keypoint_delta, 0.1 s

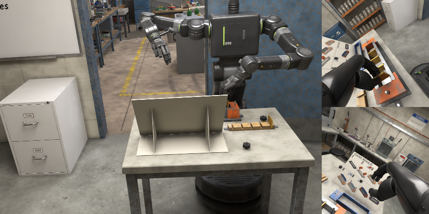R 5 419 1537, 25 89 -38, 12 -42 -90, 27, tips 14 26 125, 23 68 126, 6 67 125, -10 40 66, -21 39 59. L 317 646 1543, 2 99 12, 100 -2 -3, 1, tips 16 -37 124, 24 -54 125, 7 -54 125, -10 -43 56, -22 -42 51. Base. Camera 765, -3 40 92, 100 7 0

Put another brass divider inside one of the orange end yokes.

R500500500500502504501498496t500500500i500500499m499500500r500500499l500500500 L501502506494500488503500487t502485495i498508497m499508496r500501500l501500500 B500500500
